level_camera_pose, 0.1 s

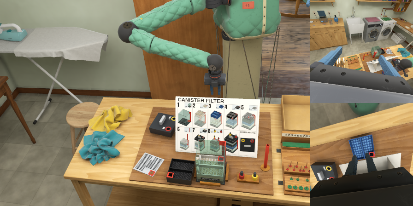R 171 1202 1452, 2 100 7, 98 0 -22, 26. L 610 688 1330, -48 43 -76, -80 14 59, 110. Base. Camera 1394, -9 64 76, 99 14 0
R543800613502600507598500478026 L653672582452543424420514559110 B500500500

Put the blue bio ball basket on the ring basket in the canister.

R542814612502600507598500479026
